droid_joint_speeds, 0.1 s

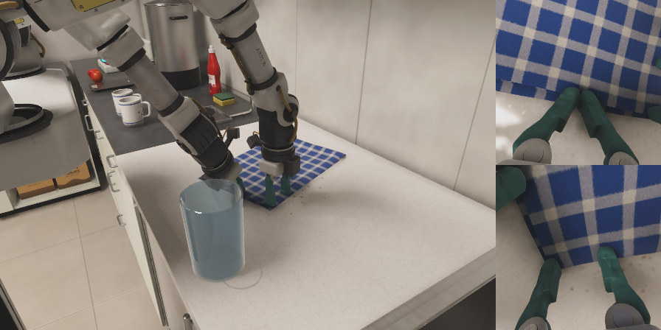R joints 4 64 7 88 -12 28 -102, 498 -166 22, 0 0 -100, 93 38 0, 40. L joints -69 72 -27 91 -17 15 97, 435 -92 18, 47 16 -87, 33 -94 0, 0. Torso joints 850. Camera 148 -701 430, 41 79 -47, 87 -48 -5

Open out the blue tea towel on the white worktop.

[0.00, 0.07, 0.00, -0.06, -0.01, -0.01, 0.00, 0.44, 0.04, 0.09, 0.01, -0.10, 0.01, 0.00, 0.00, 1.00, 0.000]
